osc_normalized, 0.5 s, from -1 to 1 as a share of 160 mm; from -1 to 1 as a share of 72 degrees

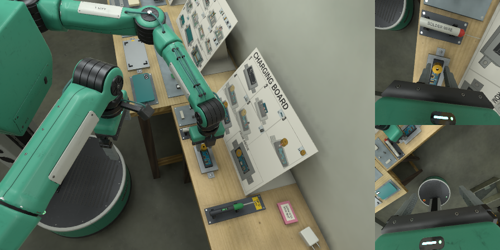R 480 -145 296, 0 0 -100, 0 -100 0, 110. L 701 -9 43, -2 0 -100, 90 43 -2, 33. Base. Camera 689 -462 876, -6 54 -84, 99 13 2

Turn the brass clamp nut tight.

[0.000, 0.000, 0.000, 0.000, 0.000, 0.000, -1.00, 0.000, 0.001, -0.002, 0.013, -0.001, 0.801, 0.40, 0.000, 0.000, 0.000]
